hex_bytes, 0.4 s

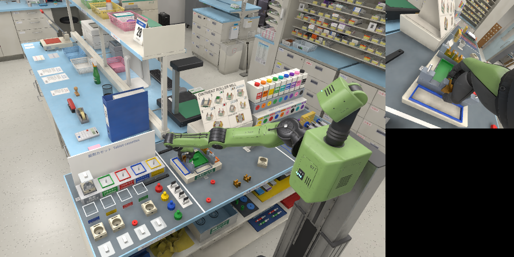R 15 1115 1239, 1 100 4, 86 -3 51, 33, tips 15 23 124, 24 70 125, 6 71 125, -10 41 63. Base. Camera 1209, 3 58 81, 100 -5 0

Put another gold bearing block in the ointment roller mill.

8048017CA800800800A64800800800800800800800800800800800800800800800
